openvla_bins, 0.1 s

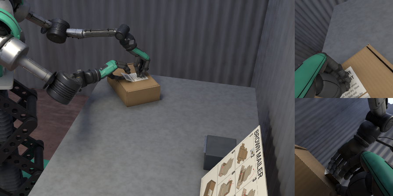R -107 -112 1773, 75 34 56, 45 -89 -7, 17, tips 16 29 124, 21 61 126, 4 61 125, -13 62 121, -27 64 109. L -34 -111 1797, -12 93 36, -94 1 -35, 0, tips 14 -40 124, 22 -48 124, 4 -47 123, -12 -48 120, -27 -52 110. Base. Camera 1727, 4 -85 -53

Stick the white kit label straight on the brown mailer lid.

128 128 128 128 128 128 43 128 128 128 128 128 128 128 128 128 128 128 128 128 128 128 131 127 131 128 128 128 0 128 128 128 128 128 128 128 128 128 128 128 128 128 128 128 128 128 128
